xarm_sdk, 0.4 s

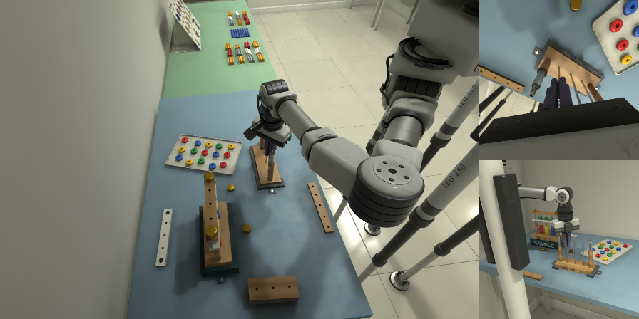R 564 -64 915, 0 0 -100, 71 -71 0, 4. Base. Camera 706 490 1521, -5 -66 -75, -99 12 -4
arm.set_servo_cartesian([563.7, -63.8, 915.0, 179.9, 0.2, 44.9])
arm.set_gripper_position(32)
base.move(0.0, 0.0, 0.0)

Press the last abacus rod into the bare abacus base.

arm.set_servo_cartesian([562.7, -63.3, 915.0, 179.9, 0.2, 45.0])
arm.set_gripper_position(140)
base.move(-0.1, 0.0, 0.0)
